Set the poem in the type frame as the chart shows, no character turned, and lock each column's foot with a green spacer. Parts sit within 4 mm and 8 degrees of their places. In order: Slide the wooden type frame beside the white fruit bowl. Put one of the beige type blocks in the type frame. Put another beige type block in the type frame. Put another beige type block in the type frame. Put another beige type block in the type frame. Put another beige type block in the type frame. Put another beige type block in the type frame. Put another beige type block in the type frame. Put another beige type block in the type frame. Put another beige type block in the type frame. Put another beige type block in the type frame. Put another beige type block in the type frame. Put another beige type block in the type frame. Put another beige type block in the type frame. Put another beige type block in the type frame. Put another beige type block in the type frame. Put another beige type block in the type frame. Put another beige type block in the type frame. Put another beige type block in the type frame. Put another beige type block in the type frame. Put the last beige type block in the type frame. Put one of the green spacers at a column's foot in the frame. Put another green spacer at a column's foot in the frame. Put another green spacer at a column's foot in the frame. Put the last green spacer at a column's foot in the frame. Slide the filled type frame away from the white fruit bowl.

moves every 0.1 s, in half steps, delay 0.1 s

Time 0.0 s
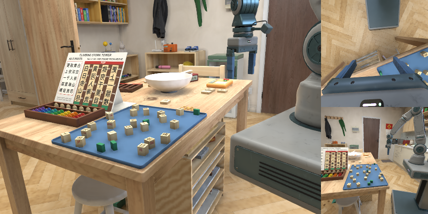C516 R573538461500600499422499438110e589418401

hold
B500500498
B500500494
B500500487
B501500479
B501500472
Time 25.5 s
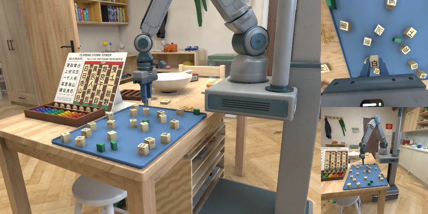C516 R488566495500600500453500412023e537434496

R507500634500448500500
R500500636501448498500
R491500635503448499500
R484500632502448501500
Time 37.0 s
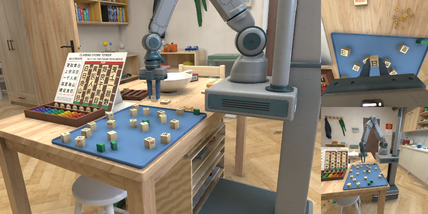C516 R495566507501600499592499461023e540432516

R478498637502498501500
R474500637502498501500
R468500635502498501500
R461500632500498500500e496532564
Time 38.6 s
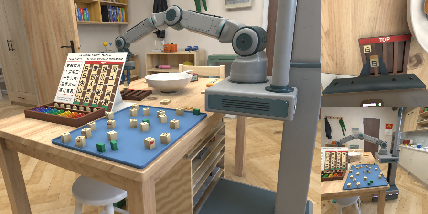C516 R449567602501600500594499467023e523484562

hold
hold
R500498500500498500500
hold
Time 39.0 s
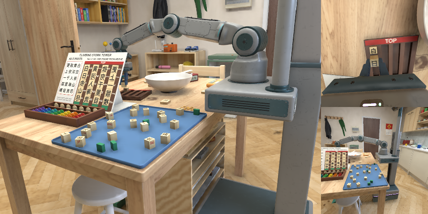C516 R446568604500600500594500467023e521490562

hold
hold
R499514497
R497528497
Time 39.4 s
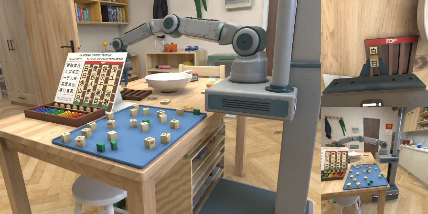C516 R446569604500600500595500468023e520491562

R498534499
R499528502
R501522503
R501520503
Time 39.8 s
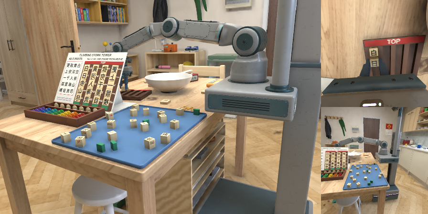C516 R446575604500600500595500468023e520494562

R501516503
R501512503
hold
hold
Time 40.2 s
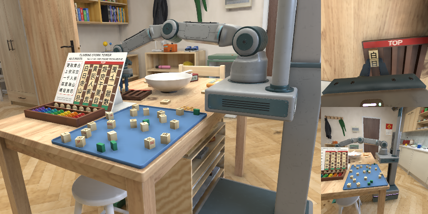C516 R446578605500600500595500468023e519497562

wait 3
R501500503
hold
hold
R501500503500500500510
R499500502502500501508
R501500503
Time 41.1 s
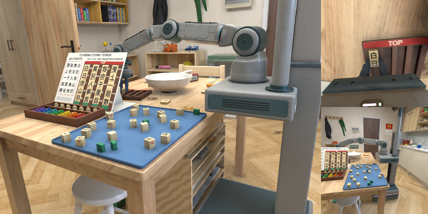C516 R446578605500600500595500468033e520497562

R501500498
R501488498
R499466497
R506450494
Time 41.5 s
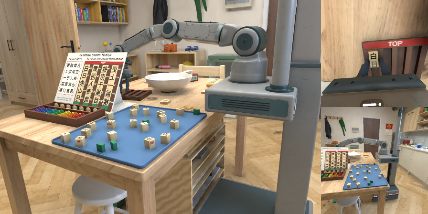C516 R446577605500600501595500468031e520495562

R522454487500498500500
R544468473498498499507
R565486456498496499500
R583496436500496500500
